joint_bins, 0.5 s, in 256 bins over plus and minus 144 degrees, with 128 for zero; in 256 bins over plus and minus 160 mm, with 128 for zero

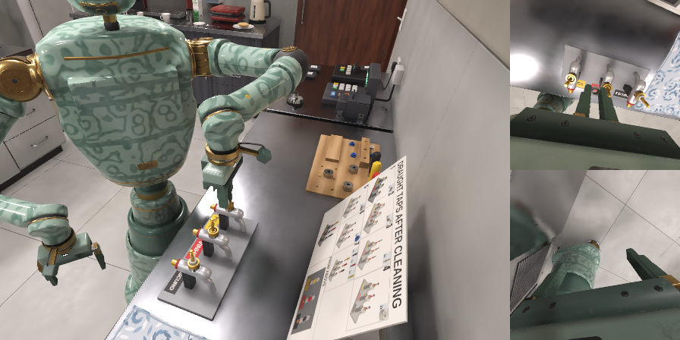R joints 18 47 -45 116 77 -110 84, 327 -250 822, 0 0 -100, 0 -100 0, 110. L joints 104 30 -99 94 131 -104 143, 485 133 1086, -1 1 -100, 73 -68 -1, 15. Torso joints 391. Base. Camera 959 -31 1561, -71 35 -61, 43 90 2

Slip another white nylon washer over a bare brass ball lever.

128 128 128 128 128 128 128 255 127 122 128 123 128 129 128 25 128 128 128 128
